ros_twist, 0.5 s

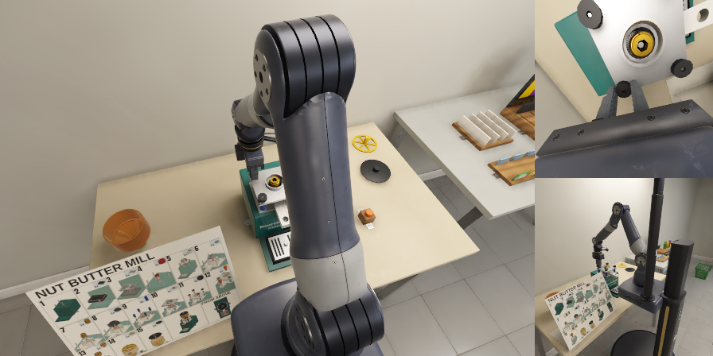R 503 23 224, 0 -1 -100, -100 8 0, 25. Base. Head -17 53. Camera 13 132 850, 58 -18 -80, -30 -96 0

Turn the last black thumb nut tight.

twist: {linear: {x: 0.001, y: 0.000, z: 0.001}, angular: {x: 0.00, y: -0.02, z: -2.09}}
gripper: {position: 0.019}
cmd_vel: {linear: {x: 0.000, y: 0.000}, angular: {z: 0.000}}
head: {pan: 0.00, tilt: 0.00}
